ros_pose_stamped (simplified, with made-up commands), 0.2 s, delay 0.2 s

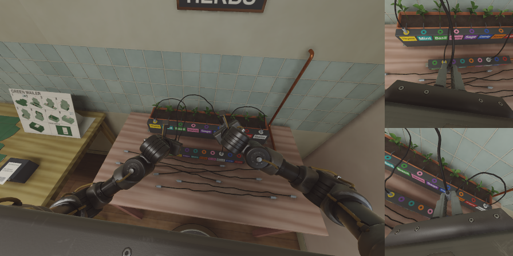R 582 -79 262, 78 8 -62, 44 -77 46, 11. L 493 139 226, 65 -10 -75, -25 -96 -9, 11. Base. Camera 126 9 803, 62 8 -78, 12 -99 0
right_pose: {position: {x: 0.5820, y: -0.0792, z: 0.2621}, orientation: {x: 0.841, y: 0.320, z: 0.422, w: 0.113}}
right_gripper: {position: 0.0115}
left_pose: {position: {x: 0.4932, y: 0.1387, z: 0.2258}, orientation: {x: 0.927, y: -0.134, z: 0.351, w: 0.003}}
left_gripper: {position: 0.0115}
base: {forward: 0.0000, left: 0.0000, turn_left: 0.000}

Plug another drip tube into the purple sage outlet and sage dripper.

right_pose: {position: {x: 0.6684, y: -0.0246, z: 0.2239}, orientation: {x: 0.841, y: 0.245, z: 0.480, w: 0.034}}
right_gripper: {position: 0.0001}
left_pose: {position: {x: 0.5442, y: 0.1023, z: 0.1759}, orientation: {x: 0.903, y: -0.118, z: 0.411, w: 0.054}}
left_gripper: {position: 0.0003}
